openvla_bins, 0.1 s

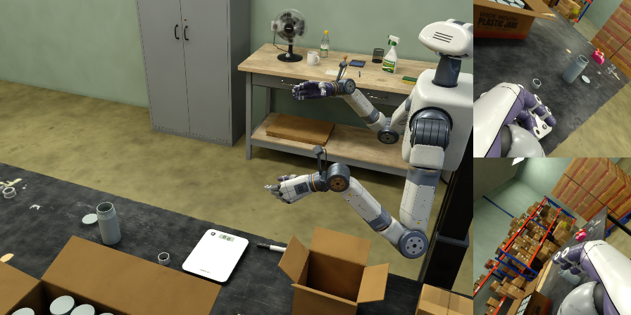R 290 -260 1670, -40 41 -82, -91 -24 33, 96, tips 15 -12 123, 21 106 124, 4 106 125, -13 107 122, -28 104 102. L 124 87 1402, -52 -3 85, 78 -43 46, 28, tips 15 -16 125, 16 -74 125, 6 -43 75, -10 -41 66, -21 -40 59. Base. Camera 2036, -1 -85 -53

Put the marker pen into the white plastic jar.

128 128 128 128 128 128 255 128 128 128 128 128 128 128 128 128 128 128 128 128 128 128 132 143 137 122 129 114 73 128 128 128 128 128 128 128 128 128 128 128 128 128 129 128 128 128 128
